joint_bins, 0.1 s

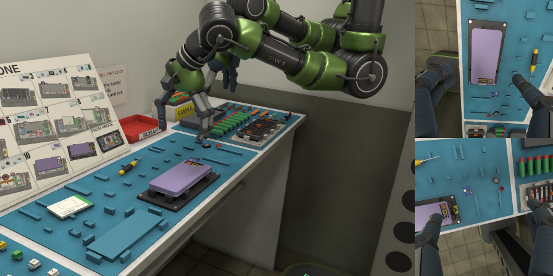R joints -62 26 82 2 -78 148, 390 270 192, 23 -21 -95, -5 -98 20, 126, tips 0 -75 146, 12 74 147, -12 74 147. L joints 47 -9 120 28 -81 138, 367 451 155, 1 0 -100, 100 3 1, 88, tips 0 53 146, 12 -52 147, -12 -52 147. Torso joints 747. Base. Camera -67 1095 425, 47 -81 -35, -86 -52 6

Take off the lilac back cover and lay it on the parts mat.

128 128 128 128 128 128 255 128 128 128 128 128 128 128 128 128 128 128 128 128 128 128 179 128 128 128 128 128 128 128 128 128 128 129 124 128
